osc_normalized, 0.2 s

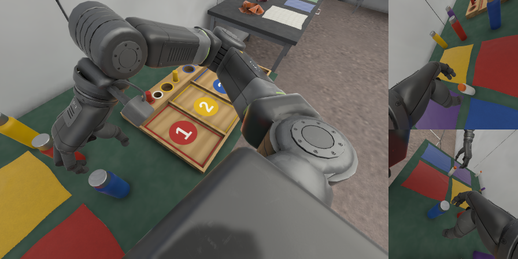R 296 -4 1007, 0 -1 -100, 9 100 -1, 75, tips 15 2 124, 24 92 125, 6 91 125, -10 40 66, -21 39 60. L 278 415 939, 0 0 -100, -79 62 0, 55, tips 15 -12 124, 23 -82 125, 6 -82 125, -10 -40 66, -21 -39 60. Base. Head -43 54. Camera 86 -48 1314, 35 -40 -85, -68 -73 6

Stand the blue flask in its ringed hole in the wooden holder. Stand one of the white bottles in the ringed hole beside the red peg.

[-0.054, 0.163, -0.040, 0.000, 0.004, 0.032, -0.56, 0.000, 0.000, 0.000, 0.000, 0.000, 0.000, 0.000, 0.000, 0.000, 0.000, 0.000, 0.000, 0.000, 0.000, 0.000, -0.001, 0.000, -0.026, 0.000, 0.000, 0.000, -0.15, 0.000, 0.000, 0.000, 0.000, 0.000, 0.000, 0.000, 0.000, 0.000, 0.000, 0.000, 0.000, 0.000, 0.000, 0.000, 0.000, 0.000, 0.000, 0.000, 0.000]
